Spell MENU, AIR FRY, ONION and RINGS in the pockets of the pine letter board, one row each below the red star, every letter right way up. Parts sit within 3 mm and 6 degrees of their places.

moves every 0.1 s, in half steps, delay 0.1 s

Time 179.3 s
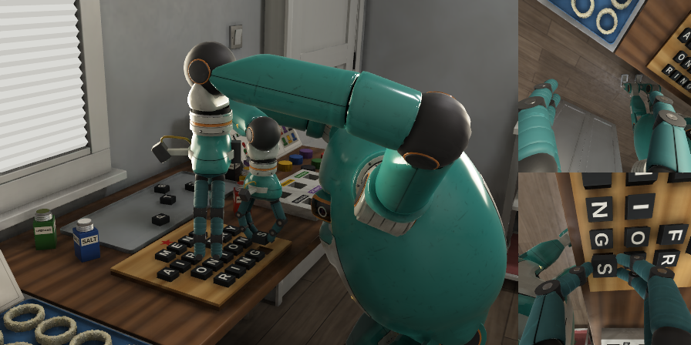C519 R504637538500600501414500550031t500476646i512524646m488524647e478570607 L485587440500600500501500600126t500575645i512426647m488426647e554543416

R500512500
R500506500
hold
hold
hold
R502506505500498500500
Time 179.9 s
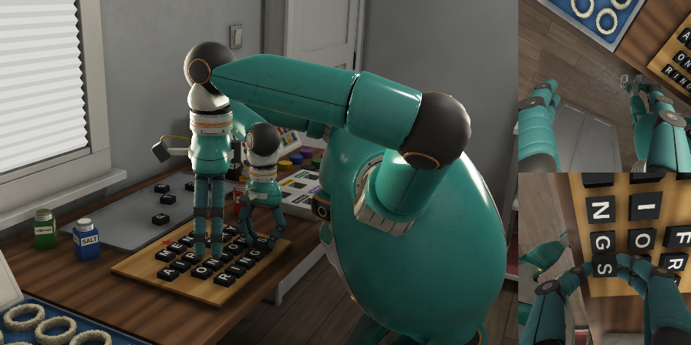C519 R504639538500600500414500551031t500476646i512524646m488524647e477572606 L485587440500600500501500600126t500575645i512426647m488426647e554543416

R504510510500494500500
R504514510
R504514506
R503514503
R500512500t500509497i500494498m500494498
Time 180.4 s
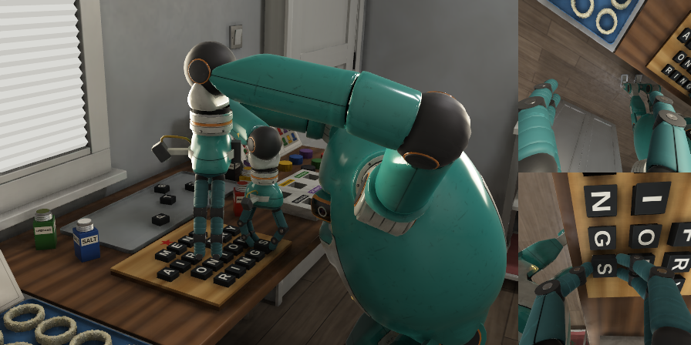C519 R505642540500600500413500548031t500476646i512524646m488524647e477574608 L485587440500600500501500600126t500575645i512426647m488426647e554543416

Rt500503499i500498499m500498499
Rt500499500i500501500m500501500
R500498500t500498500i500502500m500502500
Rt500497500i500503500m500503500
Rt500497500i500504500m500504500
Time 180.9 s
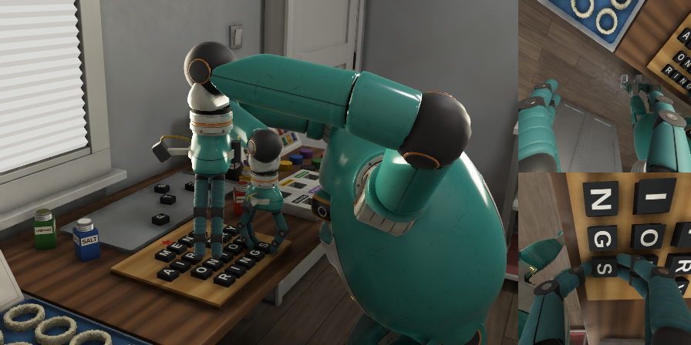C519 R505643540500600500413500548034t500474646i512525646m488525646e477575607 L485587440500600500501500600126t500575645i512426647m488426647e554543416

hold
Rm500504500
Ri500503501
R498498499m500504501
R498484499i500503501
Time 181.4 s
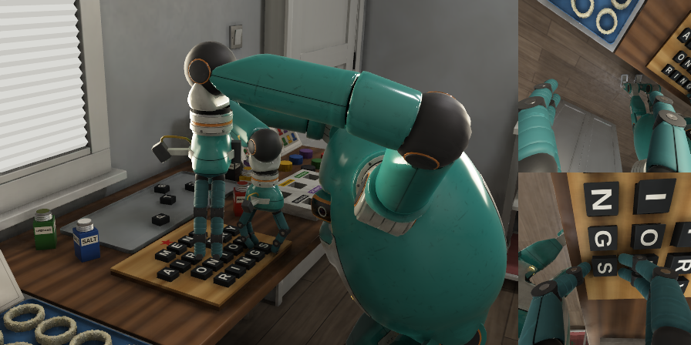C519 R505643540500600500412500548039t500471646i512528646m488527646e477575607 L485587440500600500501500600126t500575645i512426647m488426647e554543416

R499462502t500496500i500507500m500507501
R500426500t500487500i500513500m500512500
R500398500t500486500i500513500m500512500
R500390500i500509500
R500400500500500500500e520440510
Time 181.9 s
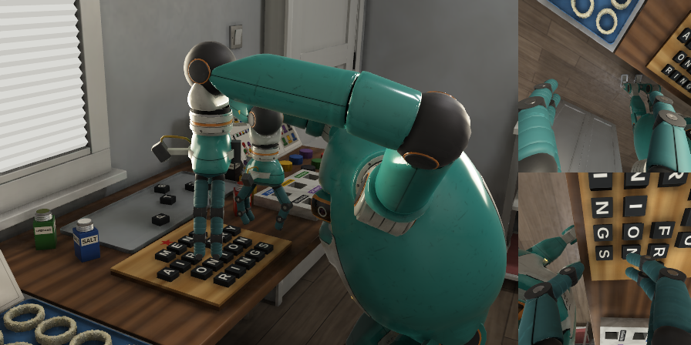C519 R505625540500600500413500548064t500459646i512540647m488540647e479566609 L485587440500600500501500600126t500575645i512426647m488426647e554543416

R500432500e516458504
R500460500e511474500
R500484500e504490501
R500496500
hold
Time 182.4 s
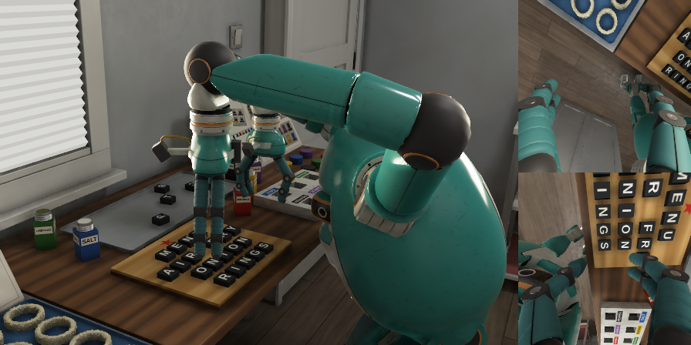C519 R505611540500600500412500548069t500457646i512543647m488543647e482556610 L485587440500600500501500600126t500575645i512426647m488426647e554543416

hold
hold
hold
hold
hold
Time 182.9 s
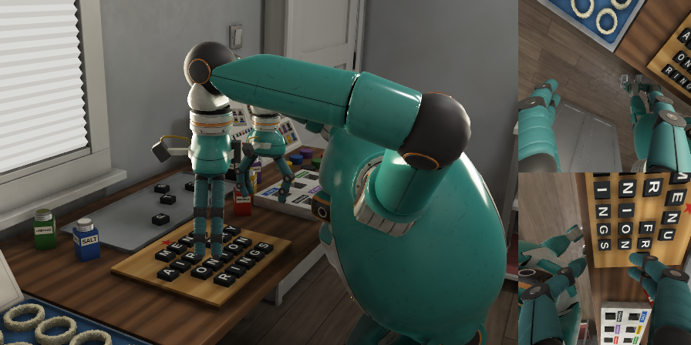C519 R505611540500600500412500548069t500457646i512543647m488543647e482556610 L485587440500600500501500600126t500575645i512426647m488426647e554543416

hold
hold
hold
hold
hold
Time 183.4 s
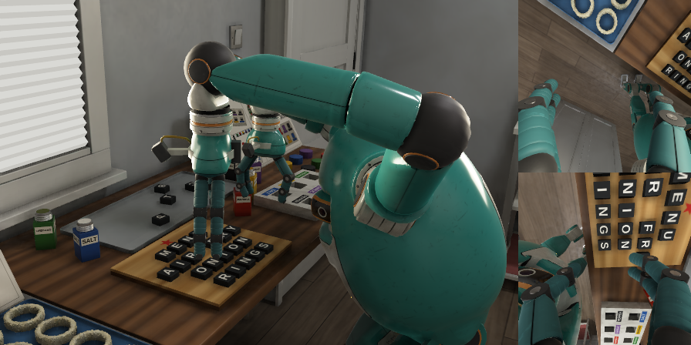C519 R505611540500600500412500548069t500457646i512543647m488543647e482556610 L485587440500600500501500600126t500575645i512426647m488426647e554543416

done
